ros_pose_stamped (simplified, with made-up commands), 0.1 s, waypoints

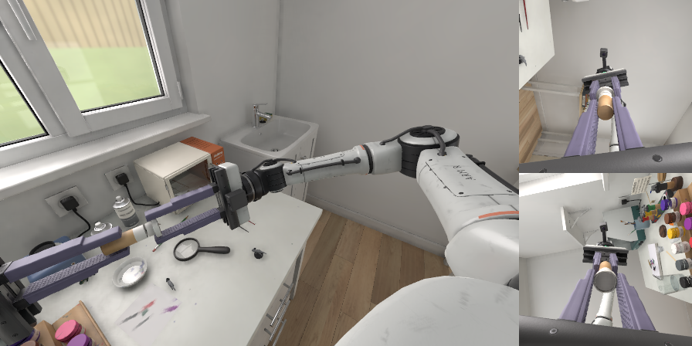R 431 -35 316, 0 100 0, -33 0 -94, 35. L 429 27 317, 0 -100 0, 27 0 96, 22. Base. Head -35 34. Camera 143 -51 580, 68 -47 -56, -57 -82 0
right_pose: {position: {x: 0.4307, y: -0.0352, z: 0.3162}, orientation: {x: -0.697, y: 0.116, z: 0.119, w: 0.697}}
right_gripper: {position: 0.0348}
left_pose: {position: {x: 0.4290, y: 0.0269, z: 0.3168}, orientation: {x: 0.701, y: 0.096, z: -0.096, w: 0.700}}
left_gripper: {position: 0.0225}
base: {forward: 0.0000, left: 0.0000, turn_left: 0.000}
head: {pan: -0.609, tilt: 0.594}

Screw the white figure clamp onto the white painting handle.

right_pose: {position: {x: 0.4298, y: -0.0346, z: 0.3155}, orientation: {x: -0.652, y: 0.275, z: 0.277, w: 0.650}}
right_gripper: {position: 0.0248}
left_pose: {position: {x: 0.4294, y: 0.0268, z: 0.3164}, orientation: {x: 0.704, y: -0.067, z: 0.070, w: 0.704}}
left_gripper: {position: 0.0000}
head: {pan: -0.601, tilt: 0.592}
